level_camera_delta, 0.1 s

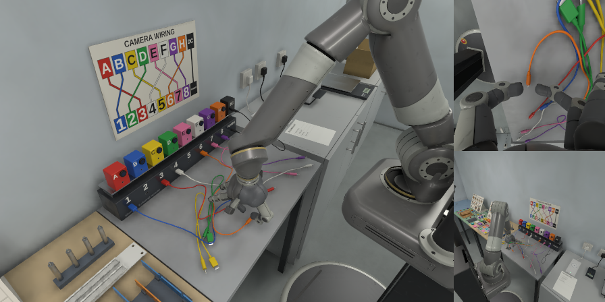R 72 661 553, 6 99 13, -79 -3 62, 20, tips 0 -23 158, 30 124 157, 0 21 160, -30 125 157. Base. Camera 1558, 0 60 80, 100 -1 0

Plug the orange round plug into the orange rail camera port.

R500505500t500500500i500500500m500500500 B500500500
